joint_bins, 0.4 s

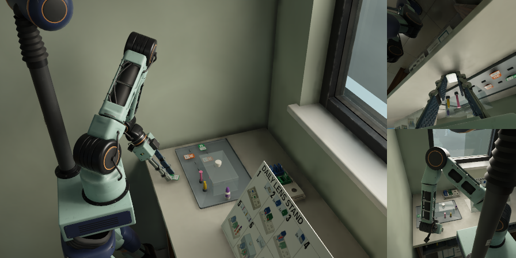R joints -45 49 26 131 93 -52 -3, 280 239 26, 47 -26 -84, 48 88 0, 28. Torso joints 385. Base. Camera 63 -978 1110, 22 79 -58, 96 -29 -4

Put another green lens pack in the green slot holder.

130 122 130 130 133 128 123 37 128 128 128 128
